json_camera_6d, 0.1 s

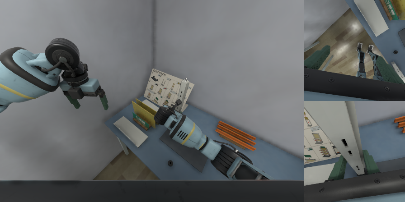R 167 68 669, 55 -1 84, 75 46 -48, 40. L -253 21 425, -4 73 68, 100 5 1, 110. Base. Head 0 43. Camera 708, 0 -73 -69
{"right": {"position": [0.167, 0.068, 0.669], "rotation": [0.375, -0.890, -0.260, 0.749, 0.456, -0.480], "gripper": 0.040}, "left": {"position": [-0.253, 0.021, 0.425], "rotation": [0.025, -0.679, 0.734, 0.999, 0.047, 0.009], "gripper": 0.110}, "base": [0.000, 0.000, 0.000], "head": [-0.001, 0.758]}

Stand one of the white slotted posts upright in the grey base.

{"right": {"position": [0.167, 0.072, 0.671], "rotation": [0.376, -0.888, -0.265, 0.749, 0.460, -0.477], "gripper": 0.000}, "left": {"position": [-0.253, 0.021, 0.425], "rotation": [0.025, -0.679, 0.734, 0.999, 0.047, 0.009], "gripper": 0.110}, "base": [0.000, 0.000, 0.000], "head": [-0.001, 0.759]}
